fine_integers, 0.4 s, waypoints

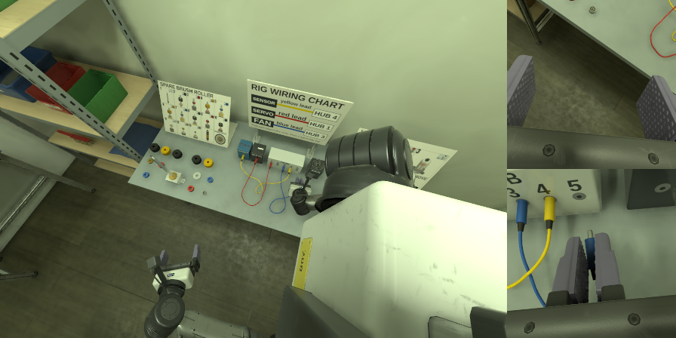R 50 -427 90, 7 -80 -60, -100 -9 0, 11. L 398 23 314, 35 -71 -62, -89 -45 1, 94. Base. Camera 177 -57 962, 12 -39 -91, -96 -29 0
4970,-42668,8987,17521,-15988,8789,1054,39789,2260,31364,21044,-12901,10181,9400,0,0,0

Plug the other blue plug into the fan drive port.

-1428,-45678,7387,16760,-16555,8394,0,39827,2336,31317,21055,-12893,10171,9400,-50,0,0
